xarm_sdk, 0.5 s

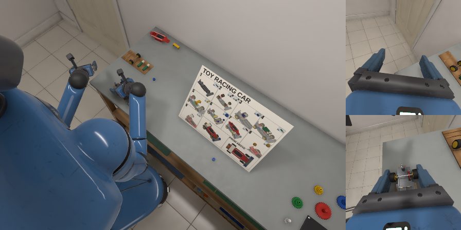R 446 138 34, 17 77 -62, 98 -21 0, 69. L 438 319 100, 58 58 -57, 71 -71 0, 94. Base. Camera 35 -433 1002, 37 22 -90, 47 -88 -2
right.set_servo_cartesian([446.1, 137.5, 34.4, 179.9, -52.0, 77.8])
right.set_gripper_position(623)
left.set_servo_cartesian([438.2, 319.1, 100.0, 179.6, -55.1, 45.4])
left.set_gripper_position(850)
base.move(0.0, 0.0, 0.0)

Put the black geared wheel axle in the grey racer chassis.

right.set_servo_cartesian([446.3, 137.6, 32.1, 179.9, -52.0, 77.8])
right.set_gripper_position(722)
left.set_servo_cartesian([438.1, 319.1, 99.9, 179.6, -55.1, 45.4])
base.move(0.1, 0.1, 0.0)
